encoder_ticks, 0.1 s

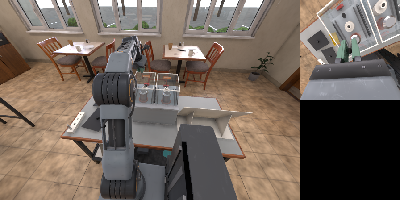R joints 84 22 70 -11 65 -152, 86 -562 1190, -13 -41 -90, -94 33 -1, 13. Torso joints 495. Base. Head -83 43. Camera -50 84 1529, 9 -73 -68, -99 -12 0
3003,2297,2848,1920,2785,320,13,495,0,0,2048,1102,2537

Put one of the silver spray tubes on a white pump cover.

3074,2335,2795,1916,2793,316,0,495,0,0,2048,1102,2537
